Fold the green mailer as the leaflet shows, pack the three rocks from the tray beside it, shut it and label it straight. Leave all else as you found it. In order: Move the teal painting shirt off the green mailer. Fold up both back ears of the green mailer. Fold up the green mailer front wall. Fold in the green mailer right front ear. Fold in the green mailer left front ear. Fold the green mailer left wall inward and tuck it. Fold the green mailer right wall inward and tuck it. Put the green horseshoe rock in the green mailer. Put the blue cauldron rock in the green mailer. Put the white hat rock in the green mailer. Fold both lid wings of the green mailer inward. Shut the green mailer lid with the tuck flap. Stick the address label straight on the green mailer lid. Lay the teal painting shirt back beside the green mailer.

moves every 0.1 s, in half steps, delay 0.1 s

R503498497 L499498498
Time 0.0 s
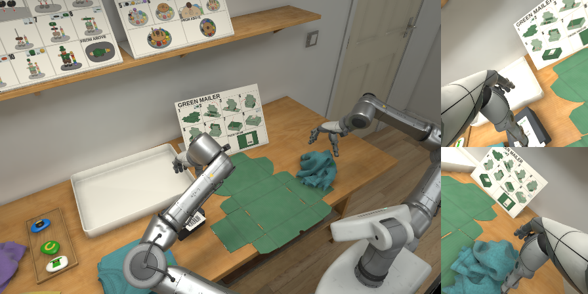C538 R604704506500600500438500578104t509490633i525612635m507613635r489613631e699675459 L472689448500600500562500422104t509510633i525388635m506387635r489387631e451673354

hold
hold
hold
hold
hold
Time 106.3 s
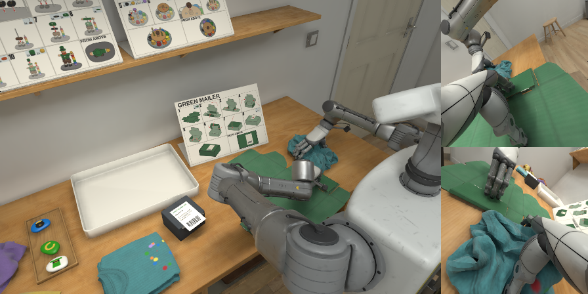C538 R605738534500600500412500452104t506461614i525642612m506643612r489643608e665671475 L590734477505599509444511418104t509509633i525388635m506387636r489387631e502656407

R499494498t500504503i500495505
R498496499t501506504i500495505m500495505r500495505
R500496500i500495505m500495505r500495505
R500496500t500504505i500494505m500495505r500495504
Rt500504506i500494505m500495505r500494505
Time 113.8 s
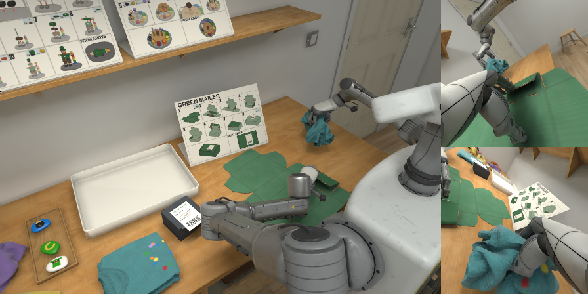C538 R608711556485599504401485506012t514525635i527553635m505554637r489554632e673663475 L587730475515593533456537418101t510504633i525387635m507387635r489387631e495681389

R512526582505564524500t505537488 L480524513518434488500t500502500e603618415
R508546575506556523500t504537488 L479512517507438491500t499504499
R503566549504538514500t504537488 L476462512491464493500
R500574521503518505500t504537488 L468408497480492496500e475466530
R498562501504508501500t504537488 L436392461475510499500t499504500m500499500e416442524
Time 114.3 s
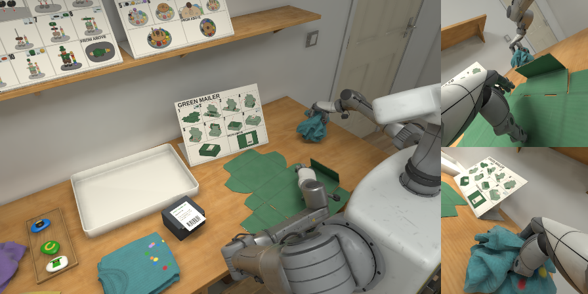C538 R610720576472594517420467550012t514525635i527553635m505554637r489554632e668672473 L581727477500592540496539408101t510505633i525388635m507388635r489387631e512700377

R498542493t504537488 L404410429477516502500t499504500e388442493
R500520492t504537488 L387430416479516502500e376444469
Rt504537488 L382438417479514502500t500501500e377438459
Rt504537488 L382444418476514504500e381430451
Rt504537488 L394450426478514504500e393426451
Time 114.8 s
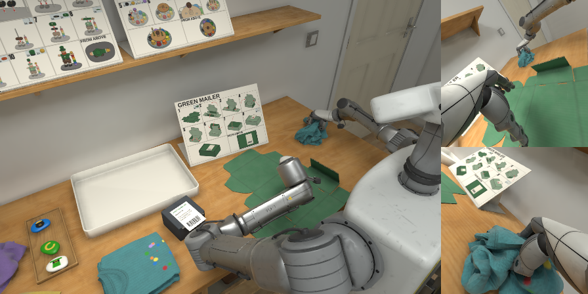C538 R610730576472594519422466552011t514526635i527553635m505554637r489554632e665675472 L558705461503598519484519403104t509510633i525387635m507387635r489387631e484685375

Rt504537488 L435468452487508502500
Rt504537488 L475486478
Rt504537488 L497496495498500501500
Rt504537488
Rt504534489i494485493 L499500498
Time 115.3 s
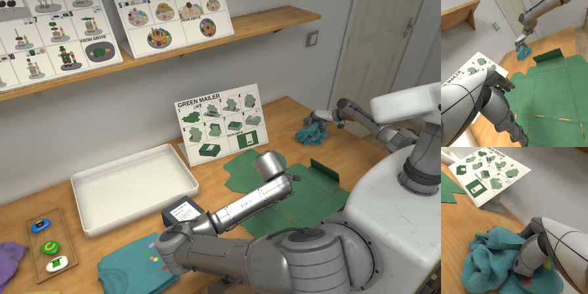C538 R610730577472594519422466552011t514526635i527553635m505554637r489554632e665675472 L543699451502600509478510403104t509510633i525387635m507387635r489387631e470675368

R497498495500500500500t503531491i495488495m501489494 L497500495
Rt501519497i500507502m502501499r500500499
Rt498497502i503531504m502524503r499514503
Rt495475500i502549501m500545501r499538504
Rt495465498i500542498m499545499r500549500
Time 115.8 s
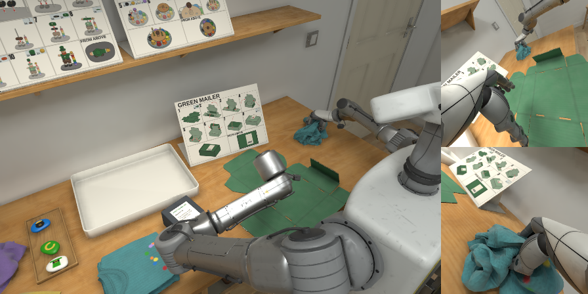C538 R610730576472594519421466552020t515527636i527565638m508562638r489559633e665675472 L543699451502600509478509403104t509510633i525387635m507387635r489387631e470675368

Ri497524497
Rt498483497i497513497m499513498
Rt499489497i498507498m500509498r500510497
Rt499492497m500506498r500506498
R501484498t499494498
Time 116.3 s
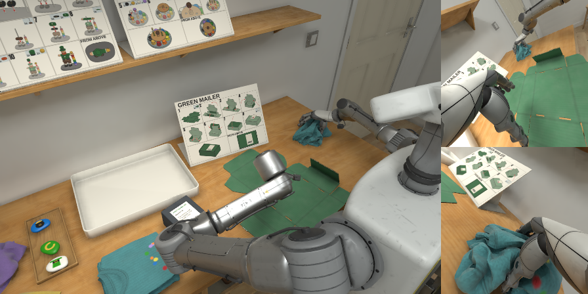C538 R610730576472594519422466552104t509490633i525611635m507609637r489609633e665676472 L543699451502600509478509403104t509510633i525387635m507387635r489387631e470675368

R501432498496500493500
R501380490491498487500t500502501e540440520
R507364469490490485500t501505502e554426515
R513382441492480485500
R522420407495466490500
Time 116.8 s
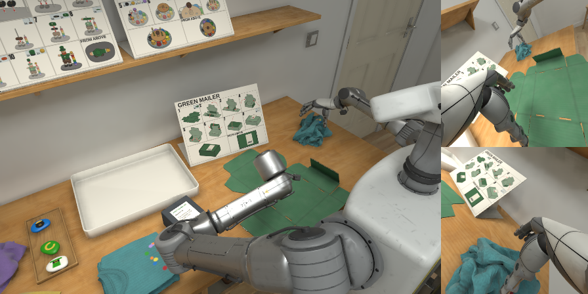C538 R611711574479597514418475551104t508487632i525612635m507613635r489613631e674666474 L543699451502600509478509403104t509510633i525387635m507387635r489387631e470675368

R530452380497456495500
R536470367496450499500
R535476364496448499500
R533478364496448499500
R533478362496450499500
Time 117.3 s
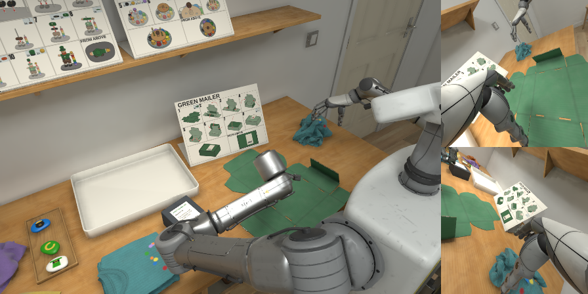C538 R619698545482598506403481518104t509489633i525612635m507613635r489613631e694657463 L543699451502600509478509403104t509510633i525387635m507387635r489387631e470675368

R535478362494450498500
R531480376494454498500
R520486424496470499500
R506494471
hold
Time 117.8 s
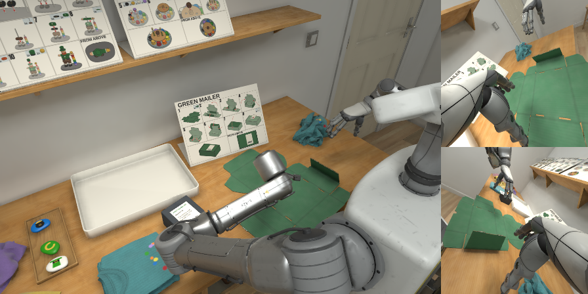C538 R626693514483599498403483481104t509489633i525612635m507613635r489613631e707652452 L543699450502600509478509403104t509510633i525387635m507387635r489387631e470675368

hold
hold
hold
R502496494
R502496494
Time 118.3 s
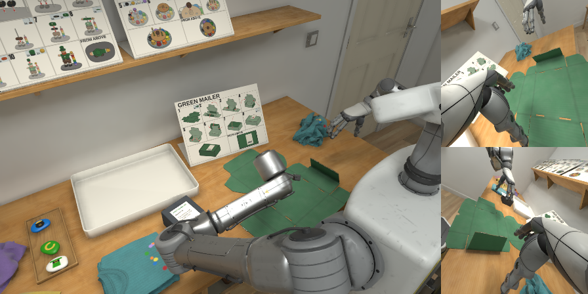C538 R626693514483598497404483480104t509489633i525612635m507613635r489613631e707652452 L543699451502600509478509403104t509510633i525387635m507387635r489387631e470675368

hold
R499496496
hold
hold
B499498500
B495492501
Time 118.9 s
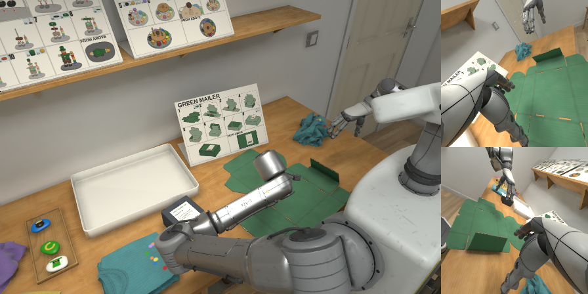C538 R626693513483598497404483480104t509489633i525612635m507613635r489613631e707652452 L543699451502600509478509403104t509510633i525387635m507387635r489387631e470675368

B488483503
B482473504
B476463505
B471456506
B467450507
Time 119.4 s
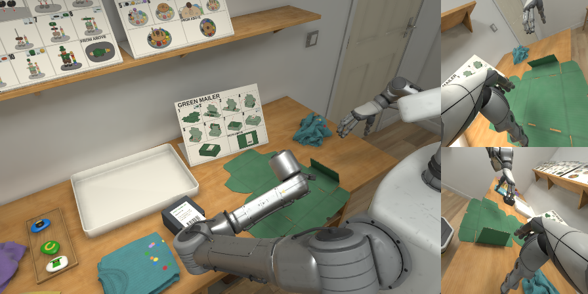C538 R640692515483599496404483478104t509489633i525612635m507613635r489613631e719652454 L557699451502600509479509403104t509510633i525387635m507387635r489387631e482675368

B465446508
B464443508
B463443508
B464445508
B466448508
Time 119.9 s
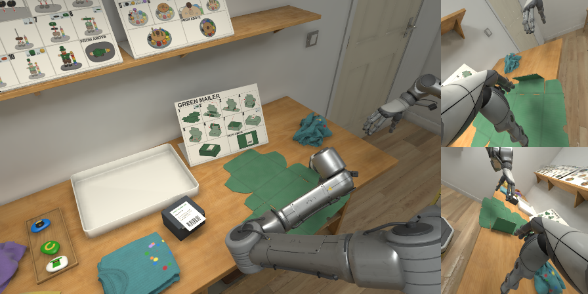C538 R669693520483598496405483476104t509489633i525612635m507613635r489613631e749652461 L589699454501600509482509402104t509510633i525387635m507387635r489387631e515675368

B469453507
B473459506
B479467504
B485477503
B491487502
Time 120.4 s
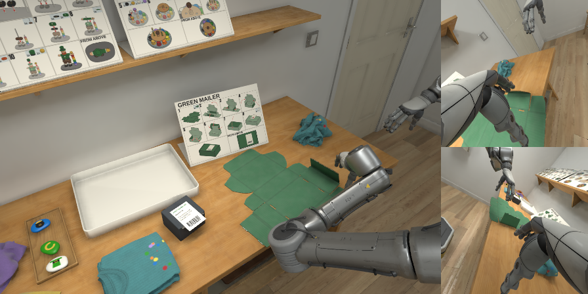C538 R691693524483598495405482474104t509489633i525612635m507613635r489613631e774652467 L612699456501600509484509402104t509510633i525387635m507387635r489387631e542675368

hold
hold
hold
hold
hold
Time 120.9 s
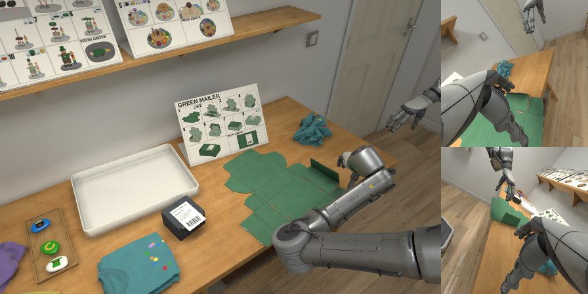C538 R692693524483599495405483473104t509489633i525612635m507613635r489613631e778652468 L613699456501600509484509402104t509510633i525387635m507387635r489387631e546675368

hold
hold
hold
hold
hold
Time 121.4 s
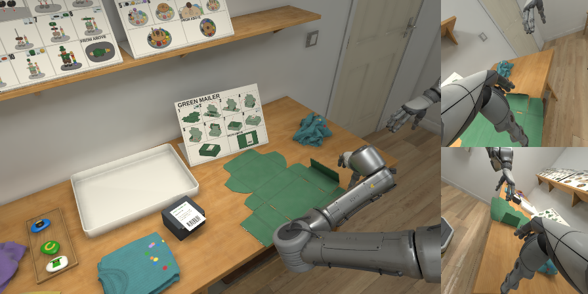C538 R693693524483598495405483473104t509489633i525612635m507613635r489613631e778652468 L614699456501600509484509402104t509510633i525387635m507387635r489387631e546675368

E501500
E516506
E544515
E571524
E584528
E573525
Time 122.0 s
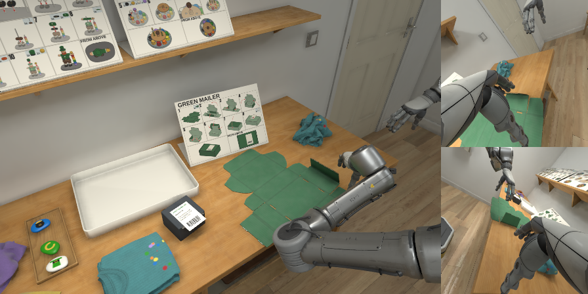C538 R693693524483598495405483473104t509489633i525612635m507613635r489613631e778652468 L614699456501600509484509402104t509510633i525387635m507387635r489387631e546675368

hold
hold
hold
hold
hold
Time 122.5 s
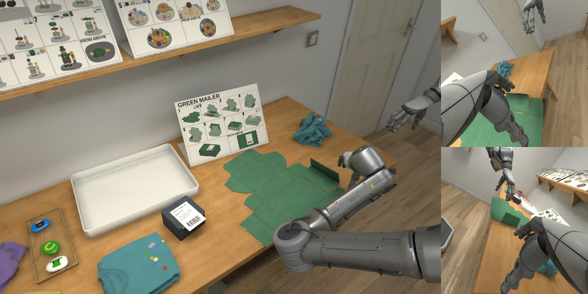C538 R693693524483598495405483473104t509489633i525612635m507613635r489613631e778652468 L614699456501600509484509402104t509510633i525387635m507387635r489387631e546675368

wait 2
R436498488500502500500 L441494473503502500500
R371498478500504500500 L381492449503506500500
R337496468 L348490435504508498500
R337496468501504501500 L350490436504506498500
R340498471 L355490439504506498500
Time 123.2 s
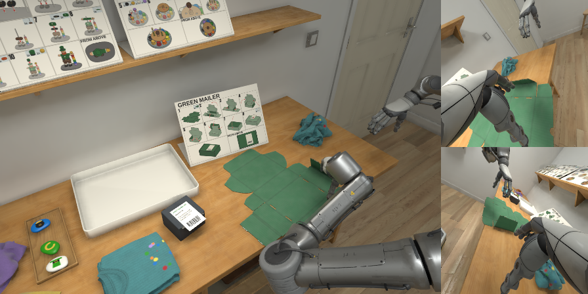C538 R672693521484599495405483475104t509489633i525612635m507613635r489613631e769655476 L595698448502599511481511403104t509510633i525387635m507387635r489387631e535669349

R344498472500506503500 L360488440501506499500
R343498471 L358488439501506499500e467400384
R350496472503504503500 L355488439504506498500
R403496479 L354490438504506498500
R461496489 L354490438504506498500
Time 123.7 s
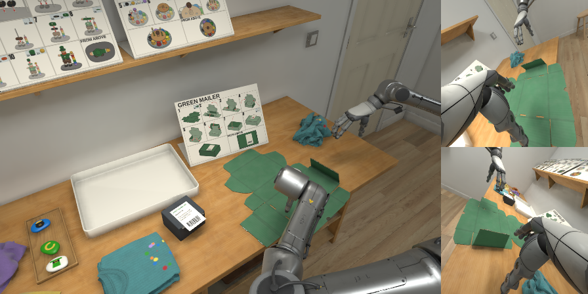C538 R628693514484599495404484479104t509489633i525612635m507613635r489613631e741665489 L553695431504599515474515405104t509510633i525387635m507387635r489387631e525646316

L358488439503506500500
L371488446503506500500
L420492466
L471496487
hold
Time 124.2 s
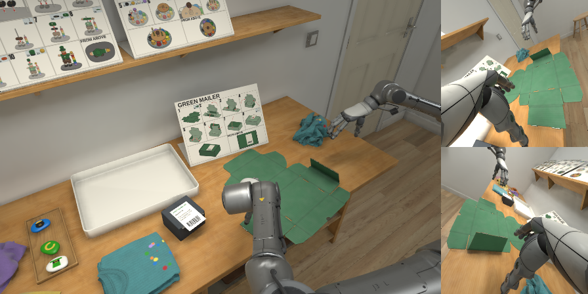C538 R626693513483599496404483479104t509489633i525612635m507613635r489613631e737666490 L523693419505598518470518406104t509510633i525387635m507387635r489387631e526630303

hold
hold
hold
R503498500 L504500498
R504500501
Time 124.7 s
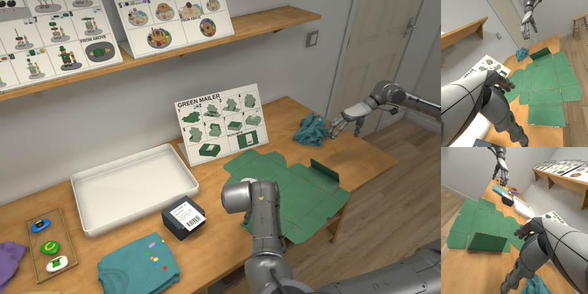C538 R626693513483598496404483479104t509489633i525612635m507613635r489613631e737666490 L523693419505598517470518406104t509510633i525387635m507387635r489387631e526630303

L504500498
hold
hold
hold
Le501522501
L503498500e504548501
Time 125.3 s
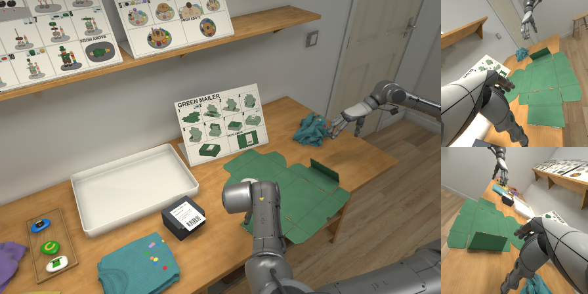C538 R627693514483598496404483479104t509489633i525612635m507613635r489613631e738666490 L523693419505598517470518406104t509510633i525387635m507387635r489387631e526630303

R501498499 Le510574498
Le514588502
Le519594506
Le522594512
Le527598521
